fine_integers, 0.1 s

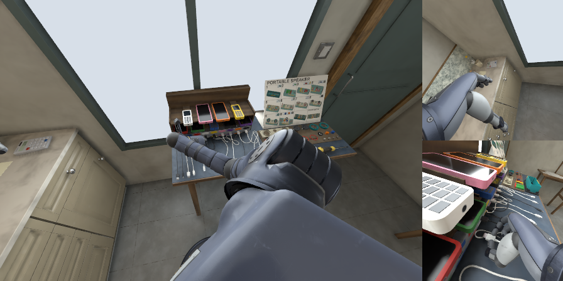R 489 -452 18, 29 -32 -90, -69 -73 4, 4, tips 19 33 107, 18 59 109, 6 45 62, -11 43 56, -22 42 51. L 608 60 454, 0 0 -100, -100 0 0, 96, tips 15 12 123, 21 -106 124, 4 -106 125, -13 -107 122, -28 -104 102. Base. Head -53 50. Camera 97 -61 690, 39 -51 -76, -79 -61 0
48947,-45178,1784,26835,-10520,5828,437,1887,3271,10673,1799,5907,10912,637,4508,6217,-1059,4331,5559,-2224,4162,5070,60794,6005,45397,22214,-22209,-7,9600,1505,1197,12309,2111,-10564,12424,399,-10618,12530,-1255,-10692,12154,-2815,-10436,10223,0,0,0,-9172,8679

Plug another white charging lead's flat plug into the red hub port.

49243,-45396,1821,26898,-10401,5845,57,1926,3966,10344,1897,5207,10595,636,4513,6253,-1078,4346,5522,-2184,4163,5075,60805,5992,45392,22215,-22209,-6,9600,1504,1196,12309,2111,-10564,12424,399,-10617,12530,-1256,-10692,12154,-2816,-10435,10223,15,-7,-3,-9168,8679
